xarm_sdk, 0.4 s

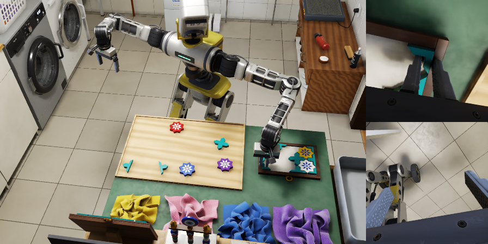R 280 -380 194, 0 0 -100, 0 -100 0, 110. L 283 557 29, 0 0 -100, 45 -89 0, 18. Base. Camera 1325 901 1413, -55 -42 -72, -58 81 -3
right.set_servo_cartesian([279.8, -380.1, 193.8, -180.0, 0.0, -0.1])
right.set_gripper_position(850)
left.set_servo_cartesian([283.1, 557.2, 28.8, 179.8, 0.1, 27.0])
left.set_gripper_position(138)
base.move(0.0, 0.0, 0.0)

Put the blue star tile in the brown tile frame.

right.set_servo_cartesian([279.6, -380.0, 194.0, -180.0, 0.0, -0.1])
left.set_servo_cartesian([285.8, 552.9, 52.4, 179.8, 0.0, 25.5])
base.move(-0.1, 0.0, 0.0)
